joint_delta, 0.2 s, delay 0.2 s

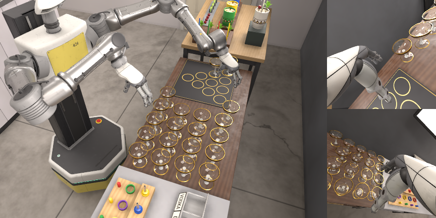R joints 97 46 -60 106 -108 97 -103, 562 -21 324, 0 0 -100, 100 0 0, 104, tips 9 -10 133, 25 112 135, 7 113 135, -11 113 131. L joints 91 75 -107 85 91 -33 27, 757 481 154, -1 0 -100, -100 9 1, 102, tips 9 8 134, 26 -110 135, 7 -110 135, -11 -44 71. Torso joints 588. Base. Camera 1093 -597 1043, -40 57 -72, 82 57 0

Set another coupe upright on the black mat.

R501500501499501501500500 L517367464434393484733499t500500500i500501500m500500500r500500500 T499 B500500500
